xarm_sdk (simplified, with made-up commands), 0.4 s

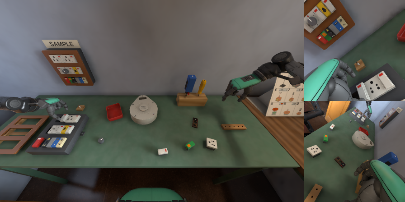R 522 -421 171, -2 -2 -100, 9 100 -2, 43, tips 15 7 125, 15 87 125, 7 44 74, -10 40 66, -22 39 59. L 502 510 84, 4 -2 -100, -100 0 -4, 37, tips 15 -9 124, 14 -78 125, 7 -44 65, -10 -42 57, -22 -41 52. Base. Head 0 38. Camera 133 0 536, 72 0 -70, 0 -100 0
right.set_servo_cartesian([521.8, -420.8, 171.4, -179.0, -1.0, 175.1])
right.set_gripper_position(385)
right.move_thumb(14.8, 6.8, 124.7)
right.move_index(15.2, 86.5, 125.4)
right.move_middle(6.6, 43.9, 73.9)
right.move_ring(-9.8, 39.9, 65.9)
right.move_little(-21.5, 39.3, 59.4)
left.set_servo_cartesian([501.6, 509.5, 84.4, -178.0, -1.2, -90.2])
left.set_gripper_position(329)
left.move_thumb(15.0, -8.8, 124.2)
left.move_index(14.5, -77.8, 125.5)
left.move_middle(6.7, -44.0, 64.7)
left.move_ring(-9.8, -42.5, 56.7)
left.move_little(-22.0, -41.3, 52.1)
base.move(0.0, 0.0, 0.0)
head.move(0.1, 37.9)

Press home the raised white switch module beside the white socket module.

right.set_servo_cartesian([522.1, -420.7, 171.2, -179.0, -1.0, 175.1])
right.set_gripper_position(383)
right.move_thumb(15.2, 6.7, 124.7)
right.move_index(15.3, 86.6, 125.5)
right.move_middle(6.6, 43.7, 73.4)
right.move_ring(-9.9, 40.8, 65.3)
right.move_little(-21.3, 39.3, 59.4)
left.set_servo_cartesian([523.4, 509.8, 85.3, -172.7, -1.1, -90.4])
left.set_gripper_position(321)
left.move_thumb(14.9, -11.8, 124.2)
left.move_index(14.5, -82.0, 125.4)
left.move_middle(6.7, -43.8, 73.2)
left.move_ring(-9.7, -40.3, 65.5)
left.move_little(-20.8, -39.0, 58.8)
base.move(0.0, -0.1, 0.0)
